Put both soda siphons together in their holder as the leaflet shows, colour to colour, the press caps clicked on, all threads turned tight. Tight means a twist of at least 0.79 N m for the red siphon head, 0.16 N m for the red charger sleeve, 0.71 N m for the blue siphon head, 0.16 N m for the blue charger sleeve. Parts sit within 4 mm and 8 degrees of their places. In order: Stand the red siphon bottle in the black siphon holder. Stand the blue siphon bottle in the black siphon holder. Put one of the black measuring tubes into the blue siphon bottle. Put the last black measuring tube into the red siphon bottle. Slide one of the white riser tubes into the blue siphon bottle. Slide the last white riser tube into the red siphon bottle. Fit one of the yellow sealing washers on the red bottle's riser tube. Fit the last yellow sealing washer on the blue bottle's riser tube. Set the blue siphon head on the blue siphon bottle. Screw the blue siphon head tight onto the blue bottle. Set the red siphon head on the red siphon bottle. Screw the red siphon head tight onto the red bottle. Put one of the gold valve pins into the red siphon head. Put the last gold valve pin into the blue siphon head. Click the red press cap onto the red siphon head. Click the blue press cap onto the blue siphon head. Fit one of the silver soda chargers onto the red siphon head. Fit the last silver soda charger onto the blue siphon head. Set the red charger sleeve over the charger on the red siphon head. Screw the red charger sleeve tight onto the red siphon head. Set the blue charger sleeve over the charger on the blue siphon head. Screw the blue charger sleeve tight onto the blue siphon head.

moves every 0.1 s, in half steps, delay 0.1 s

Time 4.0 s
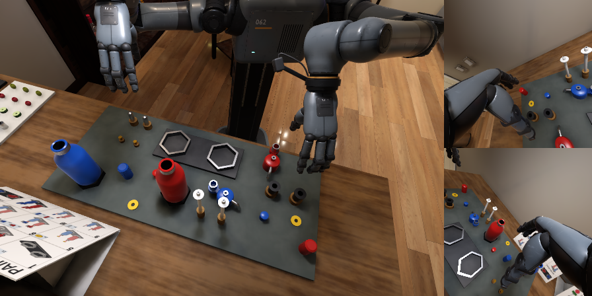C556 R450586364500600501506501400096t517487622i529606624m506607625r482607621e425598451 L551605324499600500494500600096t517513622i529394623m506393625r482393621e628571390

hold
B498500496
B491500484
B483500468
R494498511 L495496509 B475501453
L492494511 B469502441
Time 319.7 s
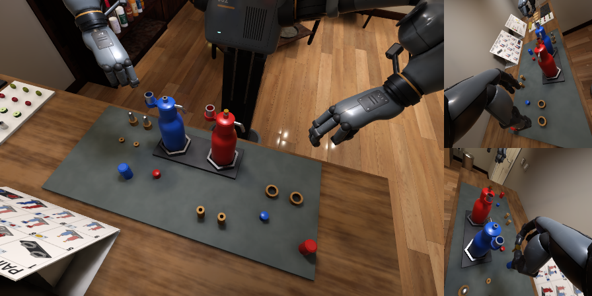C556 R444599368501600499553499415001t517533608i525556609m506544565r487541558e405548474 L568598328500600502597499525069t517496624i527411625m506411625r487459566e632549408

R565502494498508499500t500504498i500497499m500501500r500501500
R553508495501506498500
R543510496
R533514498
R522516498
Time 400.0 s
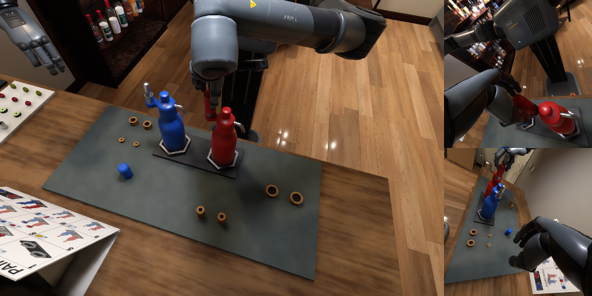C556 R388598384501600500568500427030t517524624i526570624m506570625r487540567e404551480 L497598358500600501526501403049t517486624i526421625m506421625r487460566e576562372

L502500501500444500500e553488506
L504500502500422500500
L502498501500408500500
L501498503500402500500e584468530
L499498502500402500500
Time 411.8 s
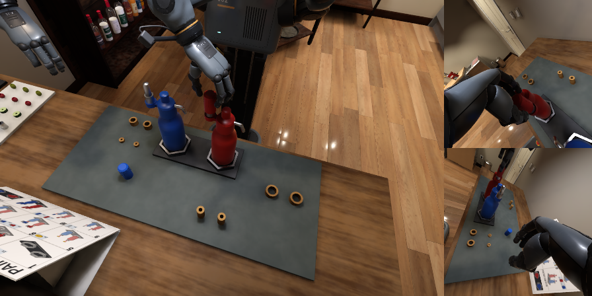C556 R388598384501600500568500427030t517524624i526570624m506570625r487540567e404551480 L497598357500600500413500550040t517482624i526425624m506425625r487460567e558526393

Lt500496500i500504500m500505500
Lt500496500i500504500m500505500
Lt500496500i500504500m500505500
Lt500496500i500504500m500505500
Lt500496500i500504500m500502500
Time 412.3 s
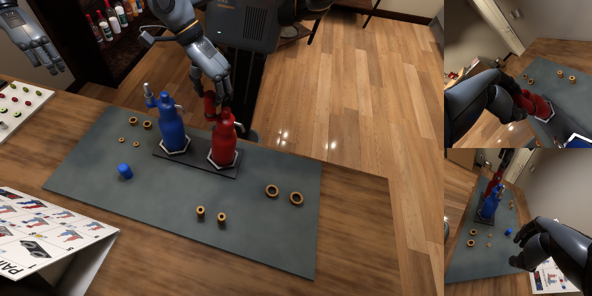C556 R388598384501600500568500427030t517524624i526570624m506570625r487540567e404551480 L497598357500600500413500550029t517477624i526430624m506431625r487460567e558526393

Lt500500499i500504500m500500499
Lt500498499i500499500m500502499
Lt501488497i500504499m500507498r500500498
Lt502481496i499507498m500510497r500500497
Lt502481496i499509498m500510497
L500498500500504500500t502482495r500500497
L500498500500520500500m500511497r500500497
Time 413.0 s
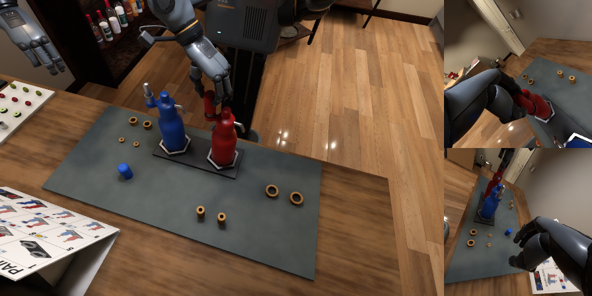C556 R388598384501600500568500427030t517524624i526570624m506570625r487540567e404551480 L497598357501600500414500551024t517474623i525433624m506433625r487460564e559526393

L500500500500542500500m500511496
L500500500500566500500t501482495r500500497
L500500500500582500500e570492497
L502500501500594500500t501480494i499510497m500511496r500500497
L502500501499598502500t501477493i499511497m500512495r500499497
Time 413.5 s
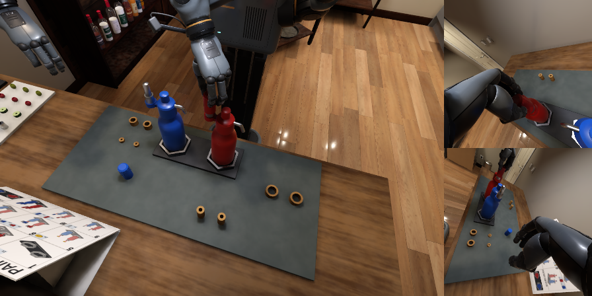C556 R388598384501600500568500427030t517524624i526570624m506570625r487540567e404551480 L497598357501600500453500588024t518474623i525433624m506433625r487459560e569524392

L500500500501600503500t501475492i499512496m500513495e601518494
L500500500502602501500
L501500503500602500500r500499499
L501500503499600502500i499511497e582536499
L500500500501598503500
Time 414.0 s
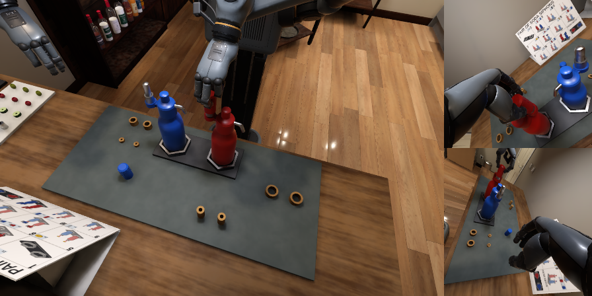C556 R388598384501600500568500427030t517524624i526570624m506570625r487540567e404551480 L497598358501600500545500590024t516474623i525434624m506433625r487458557e594531390

L500500500502596501500
L501500498502590501500
L498500499502586501500e517550477
L498500499502588501500e505578457
L501500498502592501500e488584450
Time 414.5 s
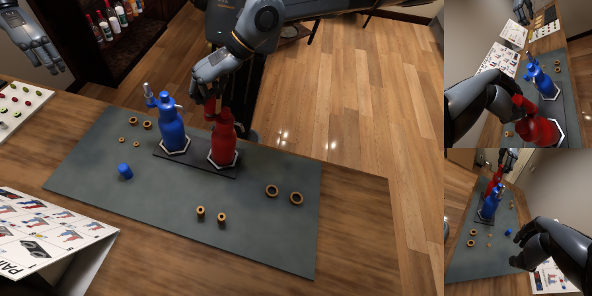C556 R388598384501600500568500427030t517524624i526570624m506570625r487540567e404551480 L497599358501600500597499524024t516474623i525434624m506433625r486458556e606541388

L503500499502596501500
L502500501502600501500
L499500502501602498500
L497500501501604498500e413534464
L497500501503598499500
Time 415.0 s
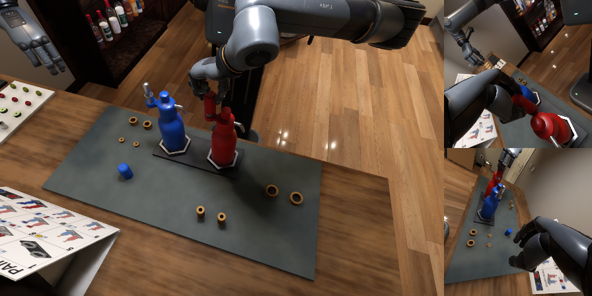C556 R388598384500600500568500426030t517524624i526570624m506570625r487540567e404551480 L498599358500600500571500430024t516474623i525434624m506433625r486458556e591560374

L499500502501588498500e416516483
L501498503501572498500
L501498503502556496500e439496499
L501500503501536498500
L499498502499516497500
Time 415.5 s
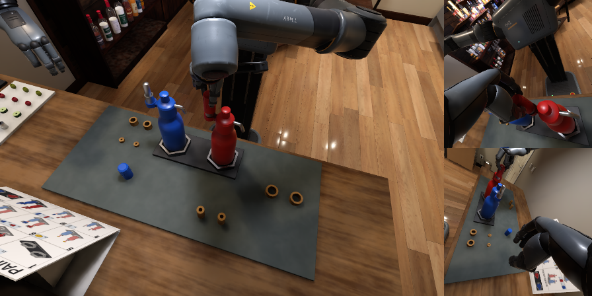C556 R388598384501600500568500427030t517524624i526570624m506570625r487540567e404551480 L498599357500600501521501402024t516474623i525434624m506433625r486458556e576562372

hold
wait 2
Lt503475492r500499500
L501498503
L500498504
hold
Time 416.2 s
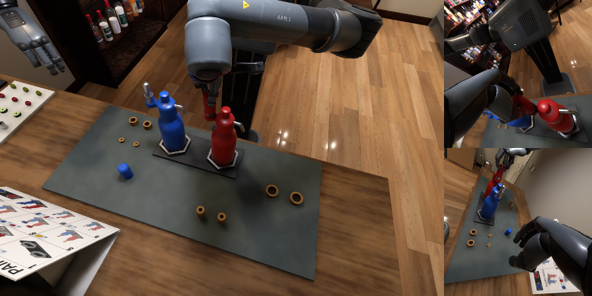C556 R388598384501600500568500427030t517524624i526570624m506570625r487540567e404551480 L498599358501600501517500401024t517474623i525434624m506433625r486457556e574561372

hold
Lt502483496i499508498m500509497
Lt501492498i500504499m500505498
Lt499500500i500500499m500501500
Lt500501500i500499500m500499500
Lt500501500i500498500m500498500
Lt500501500i500497501m500497500
Lt500502500i500497500m500496500
Lt500508499i501491500m500491499r500502504
Lt500510499i501491500m500491499r500501505
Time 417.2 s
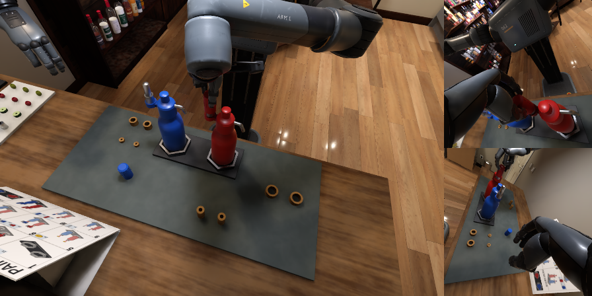C556 R388598384501600500568500427030t517524624i526570624m506570625r487540567e404551480 L498598358501600501517500401032t517478624i526430625m506430625r486457556e574561372

Lr500501505
Lt500503500m500497500r500501505
Lr500501505
Lt500498500r500501504
L500500500500486500500
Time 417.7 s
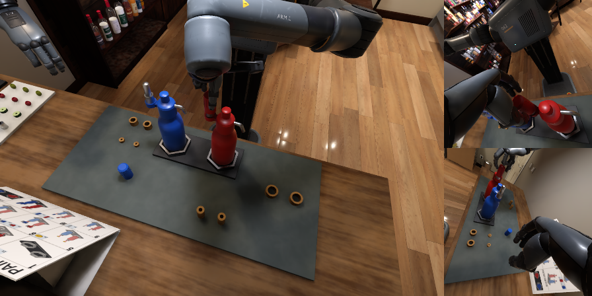C556 R388598384501600500568500427030t517524624i526570624m506570625r487540567e404551480 L497598358501600501517500401049t517487623i526421625m506421624r487459564e574561372

L500498500500466500500t500499500e537492504
L502498501500442500500
L502498501499420502500e580484512
L502500501499408502500
L502498501501402503500e588470530
